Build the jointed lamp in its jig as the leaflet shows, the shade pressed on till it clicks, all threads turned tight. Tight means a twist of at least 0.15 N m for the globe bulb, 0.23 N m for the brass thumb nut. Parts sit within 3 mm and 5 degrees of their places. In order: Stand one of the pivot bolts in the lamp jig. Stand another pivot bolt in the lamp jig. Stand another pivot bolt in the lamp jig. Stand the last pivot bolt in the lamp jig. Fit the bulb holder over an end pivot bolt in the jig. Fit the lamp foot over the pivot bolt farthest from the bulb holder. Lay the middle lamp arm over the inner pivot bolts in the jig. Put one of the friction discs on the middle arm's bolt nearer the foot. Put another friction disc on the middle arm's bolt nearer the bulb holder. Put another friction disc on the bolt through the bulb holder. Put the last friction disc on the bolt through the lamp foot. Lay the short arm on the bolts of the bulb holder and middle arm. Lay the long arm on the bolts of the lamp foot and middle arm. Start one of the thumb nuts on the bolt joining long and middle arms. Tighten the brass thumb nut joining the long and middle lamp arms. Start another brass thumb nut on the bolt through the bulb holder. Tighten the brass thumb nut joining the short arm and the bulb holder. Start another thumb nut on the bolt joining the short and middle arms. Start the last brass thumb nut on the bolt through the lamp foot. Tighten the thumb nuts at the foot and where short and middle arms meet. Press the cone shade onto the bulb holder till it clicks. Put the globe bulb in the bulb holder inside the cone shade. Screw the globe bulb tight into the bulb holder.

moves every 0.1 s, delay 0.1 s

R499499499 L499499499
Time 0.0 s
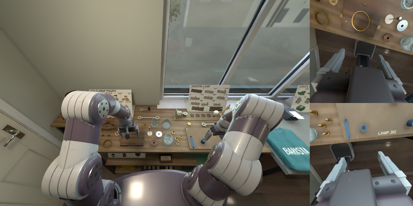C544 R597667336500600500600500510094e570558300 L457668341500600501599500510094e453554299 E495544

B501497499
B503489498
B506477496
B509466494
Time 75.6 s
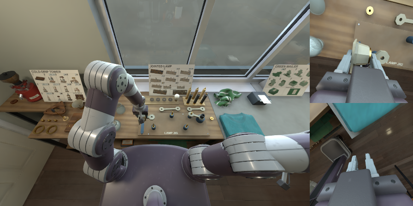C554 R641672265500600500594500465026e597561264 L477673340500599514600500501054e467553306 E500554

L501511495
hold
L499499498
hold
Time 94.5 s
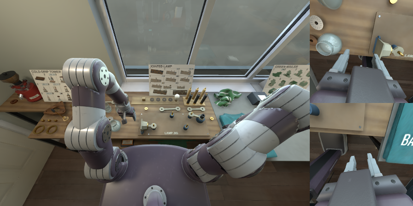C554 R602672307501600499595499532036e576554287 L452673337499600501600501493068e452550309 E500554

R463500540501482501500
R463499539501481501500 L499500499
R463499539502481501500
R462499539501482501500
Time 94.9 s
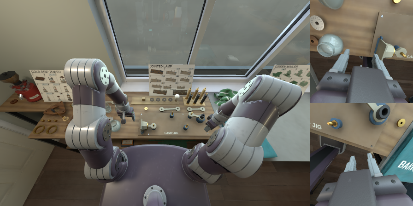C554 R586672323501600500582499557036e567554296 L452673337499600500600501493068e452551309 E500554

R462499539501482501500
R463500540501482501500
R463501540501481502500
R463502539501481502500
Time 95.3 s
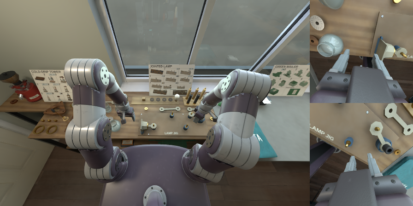C554 R570673340501600499564500577036e559557305 L452673337499600500600501493068e452551309 E500554

R463503539501482501500
R463505539501482501500
R463507539501482501500
R463510538501482501500
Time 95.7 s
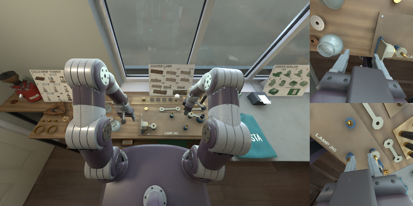C554 R554675357501600499542500591036e551563315 L452673337499600501600501493068e452551309 E500554

R464513538501481501500
R466518537501481501500
R468523535501482500500
R473530529501483500500
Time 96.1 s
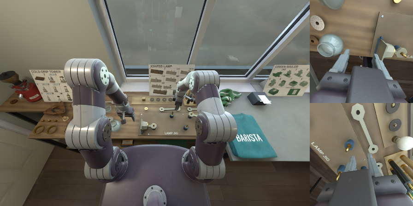C554 R540682372501600499515501599036e542574326 L452673337499600501600501493068e452551309 E500554

R479535522501483501500
R488531513502487501500
R495523505502491501500
R499512501
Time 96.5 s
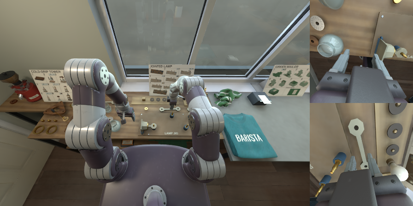C554 R533695378500600500496500600036e539587332 L452673337499600500600501493068e452551308 E500554

hold
hold
hold
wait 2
L501499499
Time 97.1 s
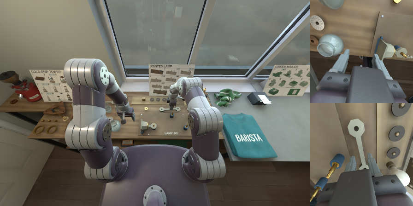C554 R533696379500600500495500600036e539587332 L452673337499600500600501493068e452551309 E500554

R501499499
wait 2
L500499499
R500500499
R500505499
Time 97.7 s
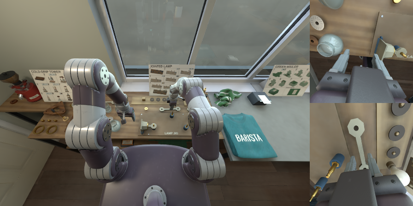C554 R534696379500600500495500600036e539588332 L452673337499600500600501493068e452551309 E500554

R500511499
R500516499500499500500
R501518499
R501516499500500500500
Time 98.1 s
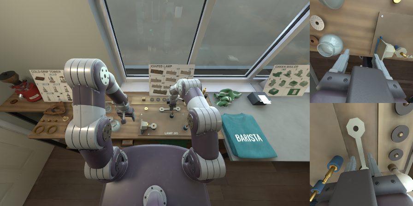C554 R534702379500600500494500600036e539593334 L452673337499600500600501493068e452551309 E500554

R500511499
R500506499
hold
R500499499
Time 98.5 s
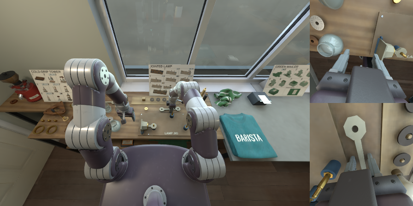C554 R534707379500600500495500600036e539596335 L452673337499600500600501493068e452551308 E500554

R500499499500500500464
R500499499
hold
hold
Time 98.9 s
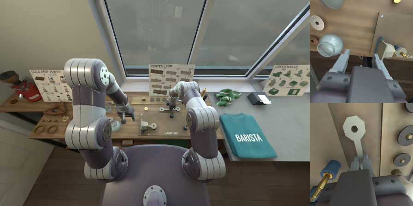C554 R534706379500600500495500600015e539596335 L452673337499600500600501493068e452551309 E500554

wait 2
R500491499500502500500
R500481499500504500500
R502470497500510500500
R504463493500516500500
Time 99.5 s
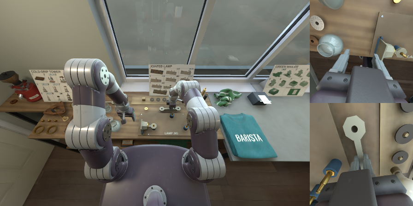C554 R534702378500600500499500600015e539590333 L452673337499600500600501493068e452551308 E500554

R508460488500520500500
R512461482500522500500
R516467476499522500500
R520473471499521500500
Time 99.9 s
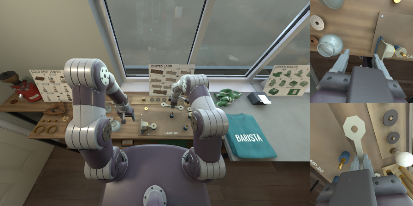C554 R538686373500600501529499596015e542575325 L452673337499600500600501493068e452551309 E500554

R523480466499521500500
R525486464499522500500
R524493465499521500500
R522498467499519500500
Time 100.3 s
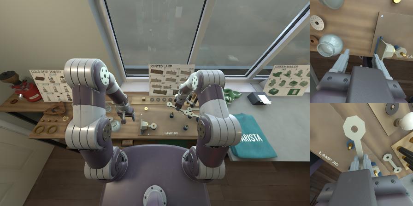C554 R548678359500600501557499582015e548565317 L452673337499600500600501493068e452551309 E500554

R515504477499515500500
R508508487499510499500
R503506494500505499500
R501502497500502500500
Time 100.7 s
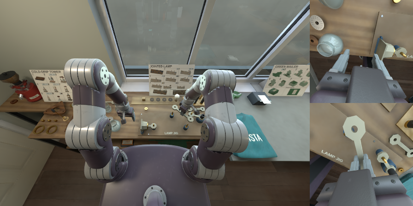C554 R553681352500600500572500569015e550564315 L452673337499600500600501493068e452551309 E500554

hold
hold
R495499493
R491501487
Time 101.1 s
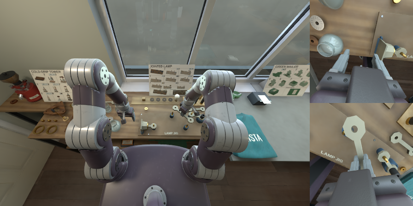C554 R553681351500600500573500569015e550564315 L452673337499600500600501493068e452551309 E500554

R488503484
R488505483
R492508488
R497511496
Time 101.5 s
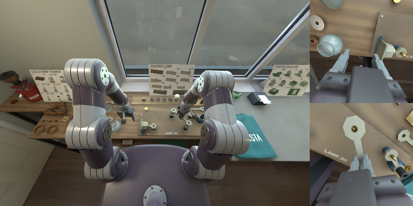C554 R549683345500600500573500569015e548564314 L452673337499600500600501493068e452551309 E500554

R500508499
hold
hold
hold
